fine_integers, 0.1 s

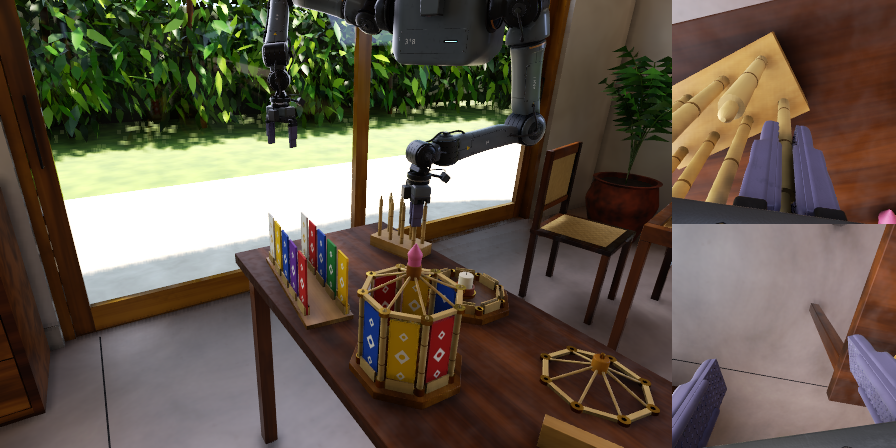R 310 -435 303, 0 0 -100, 0 100 0, 94. L 285 92 125, 0 0 -100, 71 71 0, 11. Base. Camera 1378 627 600, -74 -56 -38, -61 79 1
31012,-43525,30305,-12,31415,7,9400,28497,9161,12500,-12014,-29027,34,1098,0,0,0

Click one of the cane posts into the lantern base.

31020,-43501,30303,-12,31414,9,9400,28571,9228,15900,-12022,-29022,9,39,2,0,-2
